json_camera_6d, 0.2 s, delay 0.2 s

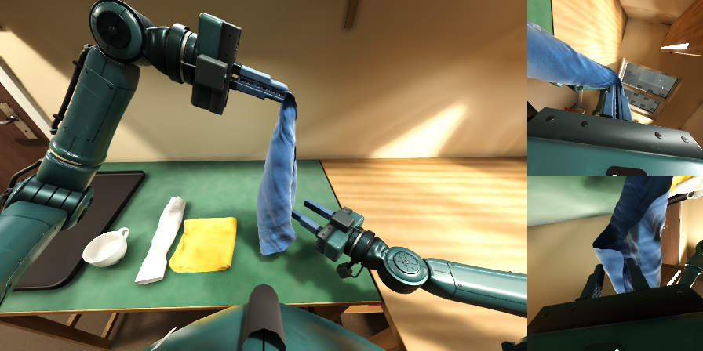R 97 84 445, -68 -39 63, -73 43 -53, 40. L 22 -130 281, 95 25 21, 32 -74 -59, 2. Base. Head 0 40. Camera 1311, 0 -77 -64
{"right": {"position": [0.097, 0.084, 0.445], "rotation": [0.064, 0.817, 0.573, -0.733, 0.428, -0.529], "gripper": 0.040}, "left": {"position": [0.022, -0.130, 0.281], "rotation": [-0.012, -0.624, 0.781, 0.325, -0.741, -0.588], "gripper": 0.002}, "base": [0.000, 0.000, 0.000], "head": [0.000, 0.697]}

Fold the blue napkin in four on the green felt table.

{"right": {"position": [0.091, 0.081, 0.449], "rotation": [0.063, 0.818, 0.572, -0.739, 0.424, -0.524], "gripper": 0.040}, "left": {"position": [0.022, -0.130, 0.281], "rotation": [-0.012, -0.625, 0.780, 0.324, -0.741, -0.588], "gripper": 0.000}, "base": [0.000, 0.000, 0.000], "head": [0.000, 0.698]}
